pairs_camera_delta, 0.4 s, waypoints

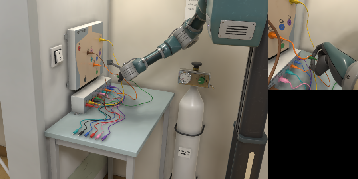R -72 -62 1643, -35 53 78, 31 -72 63, 0, tips 17 35 106, 20 55 108, 7 45 63, -10 43 56, -22 42 51. Base. Camera 656, 4 -93 -36

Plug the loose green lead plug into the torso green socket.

position x=-62 y=-14 z=+24 rotation rx=+0.3 ry=+1.0 rz=+0.5 grip=-1 thumb thumb_x=+3 thumb_y=+17 thumb_z=-9 index index_x=+2 index_y=-16 index_z=-10 middle middle_x=+0 middle_y=-1 middle_z=+1 ring ring_x=+0 ring_y=+0 ring_z=+0 little little_x=+0 little_y=+0 little_z=+0 | base forward=+0 left=+0 turn_left=+0.0
